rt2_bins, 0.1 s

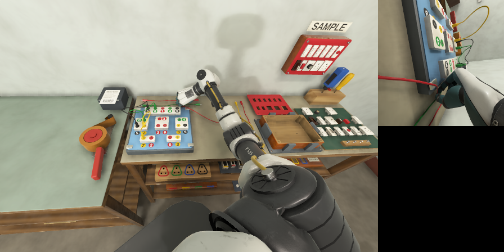R 592 -417 28, 55 -3 -83, 7 100 0, 0, tips 14 38 125, 16 54 126, 6 44 68, -10 41 60, -21 40 54. Base. Head -38 46. Camera 96 -54 578, 48 -42 -77, -61 -79 5

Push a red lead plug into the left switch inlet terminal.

0 128 128 128 128 128 128 255 128 125 129 128 131 129 128 128 130 128 128 129 128 128 128 128 128 128 128 128
